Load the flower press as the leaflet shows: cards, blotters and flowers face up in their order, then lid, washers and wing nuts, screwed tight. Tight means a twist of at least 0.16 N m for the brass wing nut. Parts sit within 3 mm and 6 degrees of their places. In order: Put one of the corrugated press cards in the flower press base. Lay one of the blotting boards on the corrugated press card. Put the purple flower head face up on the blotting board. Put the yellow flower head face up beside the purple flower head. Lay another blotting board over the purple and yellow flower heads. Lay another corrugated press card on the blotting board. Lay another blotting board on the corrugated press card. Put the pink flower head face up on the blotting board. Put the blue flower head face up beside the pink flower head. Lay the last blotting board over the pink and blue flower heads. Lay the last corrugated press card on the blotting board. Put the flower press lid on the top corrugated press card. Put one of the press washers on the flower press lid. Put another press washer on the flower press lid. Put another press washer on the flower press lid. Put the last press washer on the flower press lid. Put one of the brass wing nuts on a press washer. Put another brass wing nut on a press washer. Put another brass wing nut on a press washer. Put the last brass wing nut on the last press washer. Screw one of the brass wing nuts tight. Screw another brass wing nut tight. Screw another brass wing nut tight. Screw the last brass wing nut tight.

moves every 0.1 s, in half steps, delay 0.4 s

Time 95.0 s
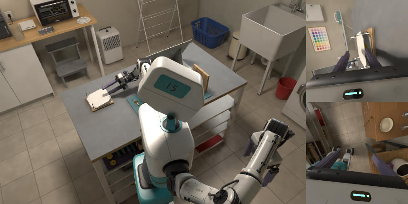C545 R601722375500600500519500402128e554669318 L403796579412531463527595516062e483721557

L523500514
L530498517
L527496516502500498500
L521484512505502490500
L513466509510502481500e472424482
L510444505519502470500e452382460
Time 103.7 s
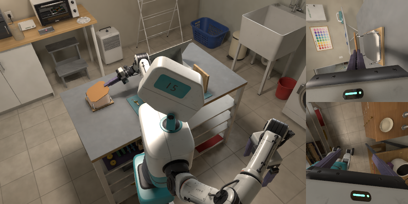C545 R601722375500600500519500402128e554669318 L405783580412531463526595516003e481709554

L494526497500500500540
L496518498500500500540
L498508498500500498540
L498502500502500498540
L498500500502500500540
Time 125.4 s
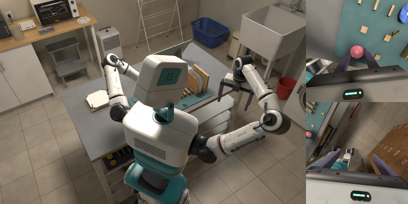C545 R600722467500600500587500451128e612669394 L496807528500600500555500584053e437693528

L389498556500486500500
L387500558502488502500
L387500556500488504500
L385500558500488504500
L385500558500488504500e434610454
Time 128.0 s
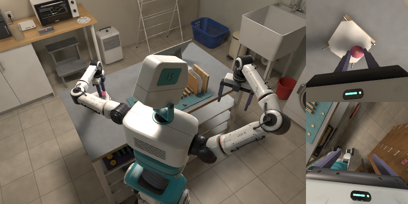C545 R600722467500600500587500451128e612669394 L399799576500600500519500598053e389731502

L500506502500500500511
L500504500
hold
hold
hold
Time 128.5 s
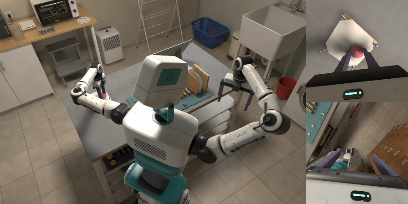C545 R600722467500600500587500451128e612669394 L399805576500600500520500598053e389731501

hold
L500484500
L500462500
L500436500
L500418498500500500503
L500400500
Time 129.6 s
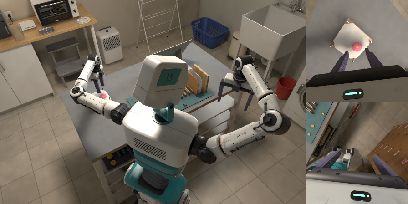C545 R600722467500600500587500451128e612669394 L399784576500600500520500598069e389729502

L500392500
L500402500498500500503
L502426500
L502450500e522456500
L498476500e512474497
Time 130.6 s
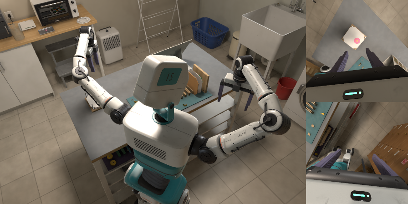C545 R600722467500600500587500451128e612669394 L399737575500600500520500598072e399695505

hold
L500502500
L494506497500496498500
L485514491500490496500
L477526486499486494500
L472538480497482490500e475526484
L470550477493476487500e476528484
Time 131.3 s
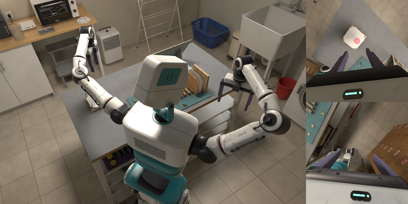C545 R600722467500600500587500451128e612669394 L399738576500600500519500598072e399695505

L476562476491474485500e475544486
L486574477491474485500e473556488
L500582480488474483500e477564492
L517586484486478483500e486564499
L533586489484482483500e495564507
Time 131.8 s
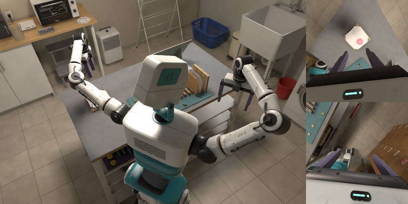C545 R600722467500600500587500451128e612669394 L392747571509600497502503600072e394702502

L548580496485484485500e501562512
L558570501487488485500e508558517
L563560504487492487500e512552519
L565548506489496491500e514540523
L561534509491498493500e518534524
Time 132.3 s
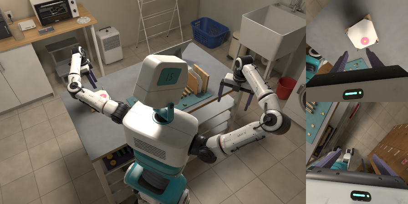C545 R600722467500600500587500451128e612669394 L396770566527596489483516597072e389719501

L551524508493498495500e516528519
L537516507496500496500e511512511
L520510502e507508509
L506502501e502504504
Le500500502
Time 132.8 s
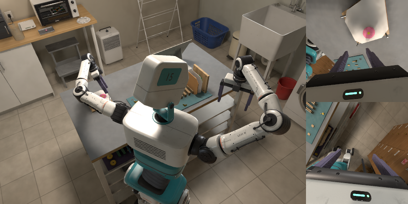C545 R600722467500600500587500451128e612669394 L413784568537591481479528594072e392732506

hold
L500500500
hold
L504500500
L512504503498500498500
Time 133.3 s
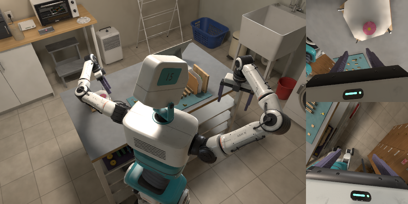C545 R600722467500600500587500451128e612669394 L416785569537591480480529593072e394734508

L527508506496500498500
L543514506496500498500e513512515
L557514509496502498500e518510519
L569510512496504498500e527512528
L584508515494504499500e535512531
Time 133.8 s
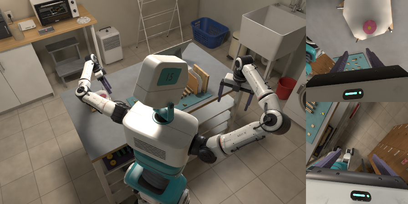C545 R600722467500600500587500451128e612669394 L418786569538590479480530593072e394735509

L596502516496506500500e542510538
L606494517498508502500e548504542
L612484518498508504500e558500545
L614474518501510508500e564488547
L614464516505510512500e564474545
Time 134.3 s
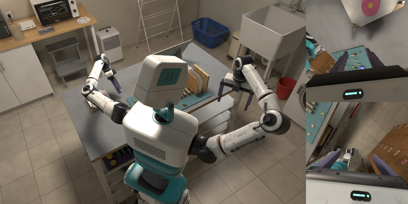C545 R600722467500600500587500451128e612669394 L437789572538588473483535592072e401738515

L612452514509510513500e564464539
L604444513513508515500e565458536
L593440510516508517500e561448529
Re500500498 L583436507518506517500e560444523
L571434508520504516500e554444515
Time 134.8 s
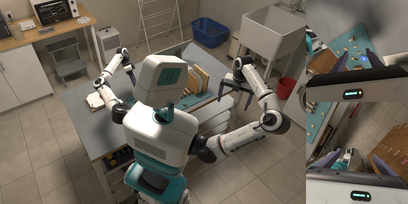C545 R600722467500600500587500451128e612669394 L467782577528592471489533594072e417736527

L559438507520502516500e549444510
L549442504520500516500e543446504
L538448503517500513500e532452499
L528456504515500511500e528458498
L520466502513498507500e520470498
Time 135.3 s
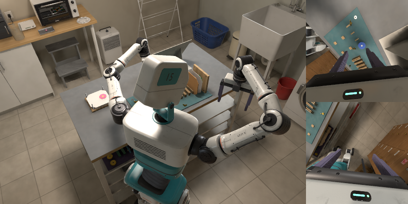C545 R600722467500600500587500451128e612669394 L490765580511598485490516598072e434722535

L512478501508498505500e510484497
L504490502e504490498
hold
L500500500
hold
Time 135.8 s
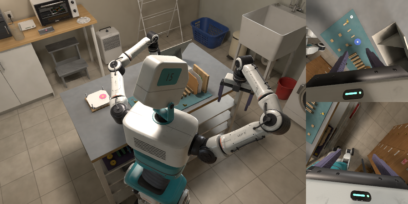C545 R600722467500600500587500451128e612669394 L499753580501600499488501599072e443710535

hold
L500524500
L500554500500502500500
L500584500
L500604500
L500614500
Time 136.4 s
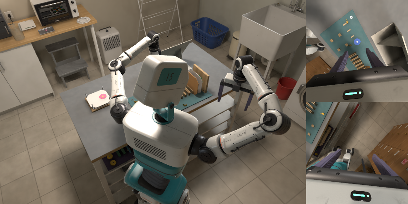C545 R600722467500600500587500451128e612669394 L499753580500600500488500599072e444708535

L500614500
L500610500
L500602500
L500578500
L500552500
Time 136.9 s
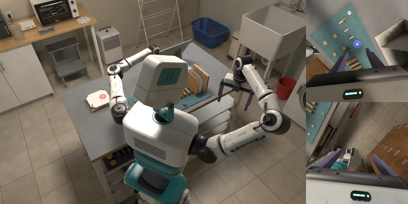C545 R600722467500600500587500451128e612669394 L499778580500600500489500599072e440719536

L500524500
hold
L500500500
hold
hold
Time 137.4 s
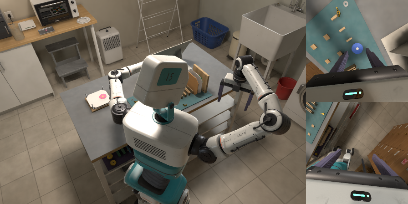C545 R600722467500600500587500451128e612669394 L499800580500600500489500599072e439729536

L498520500
L498540502
L498542502
L498534502
L500522502
L500512500500500500477
hold
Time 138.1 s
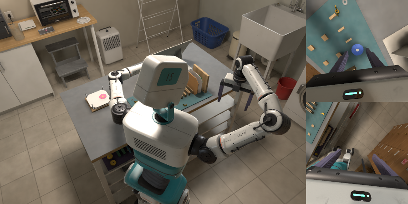C545 R600722467500600500587500451128e612669394 L499804580500600500489500599072e439731536

L500502500
hold
hold
hold
L500496500
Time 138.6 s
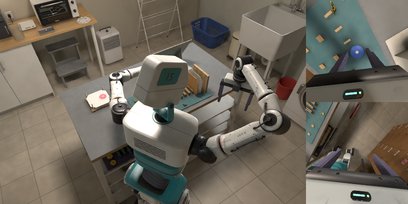C545 R600722467500600500587500451128e612669394 L499810581500600500489500599072e439733536

L500474500500498500496
L496448500
L484426497500496500500
L467418495500494500500
L431444492500490500500
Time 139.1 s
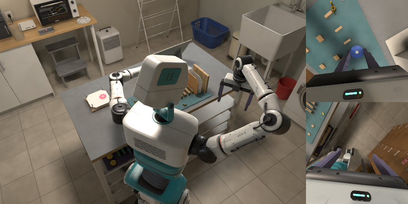C545 R600722467500600500587500451128e612669394 L499809581500600500489500599053e439733536

L398478487498488500500
L382496484498486500500e406492462
L380500485498486500500
L382498484498486500500
L382500484498486502500
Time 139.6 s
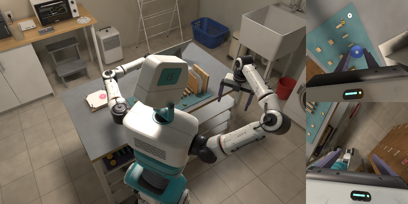C545 R601722467500600500587500451128e612669394 L488792579500600501483499598053e430727534

L382500486500488502500
L380498486500488500500
L380498485498486500500
L380498485498486502500
L382500484500486502500
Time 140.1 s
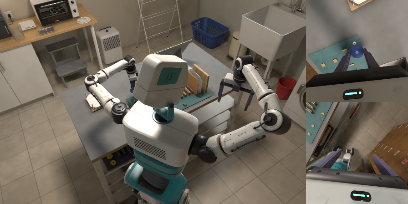C545 R600722467500600500587500451128e612668394 L455792575500600500470500595053e406726521

L382500484500486500500
L382498486500486500500e467502449
L380498486500486502500e472504454
L380498485500488502500e476502460
L384500484500488502500e481500468
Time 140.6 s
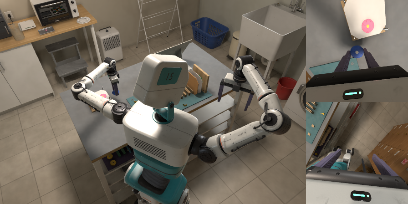C545 R600722467500600500587500451128e612668394 L423792571500600500458500591053e391725505

L398512487500486502500e488500477
L419526491500488502500e491500487
L455536496500492500500e497500494
L486538497e498502498
L498524498
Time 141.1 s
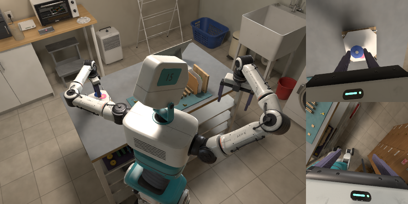C545 R600722467500600500587500451128e612669394 L391792566500600500447500585053e384726492

L500508500
hold
hold
hold
hold
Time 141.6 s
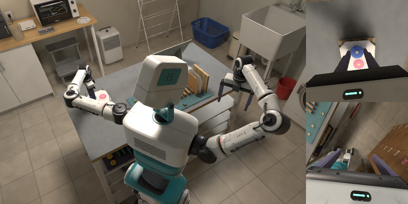C545 R600722467500600500587500451128e612669394 L382799565500600500443500582053e383726490

hold
L502500502
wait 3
L500514500
L500526500
L500524500
L500516502
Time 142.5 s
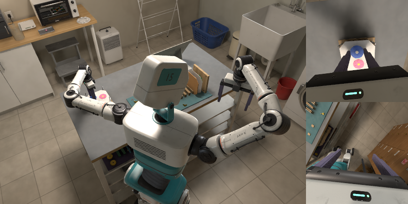C545 R600722467500600500587500451128e612669394 L383799566500600500443500582053e383726491

L500510500
L500506500500502500511
hold
L500502500
hold
